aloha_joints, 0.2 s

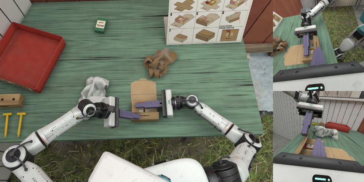R joints 15 46 -37 100 -50 43 -90, 445 -63 49, 24 96 -14, 97 -24 1, 0. L joints 78 38 -93 104 -61 46 -57, 386 -41 77, -18 -75 -64, -97 25 -1, 0. Torso joints 295. Base. Camera 121 32 1144, 34 -9 -94, -27 -96 0
[1.367, 0.668, -1.628, 1.817, -1.071, 0.800, -0.997, 0.00, 0.268, 0.809, -0.651, 1.737, -0.872, 0.754, -1.570, 0.00, 0.295, 0.000, 0.000, 0.000]

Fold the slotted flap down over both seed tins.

[1.348, 0.656, -1.637, 1.797, -1.079, 0.796, -1.008, 0.00, 0.274, 0.811, -0.665, 1.732, -0.888, 0.750, -1.559, 0.00, 0.294, 0.000, 0.000, 0.000]
